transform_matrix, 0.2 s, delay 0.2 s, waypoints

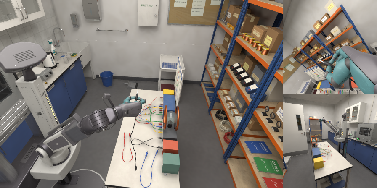R 603 12 652, 14 98 -17, 99 -14 1, 0, tips 20 36 104, 19 59 104, 7 33 71, -8 29 64, -17 31 57. Base. Camera 661 -638 1152, -4 81 -59, 100 6 1
matrix: 0.016 0.990 0.137 0.603 0.172 -0.138 0.975 0.012 0.985 0.008 -0.172 0.652; gripper: 0.000; thumb: 0.020 0.036 0.104; index: 0.019 0.059 0.104; middle: 0.007 0.033 0.071; ring: -0.008 0.029 0.064; little: -0.017 0.031 0.057
base: 0.000 0.000 0.000

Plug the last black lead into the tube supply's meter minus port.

matrix: 0.019 0.990 0.136 0.603 0.178 -0.137 0.974 0.013 0.984 0.006 -0.179 0.652; thumb: 0.020 0.039 0.102; index: 0.020 0.055 0.102; ring: -0.008 0.028 0.063; little: -0.016 0.030 0.058
base: 0.000 0.050 0.000
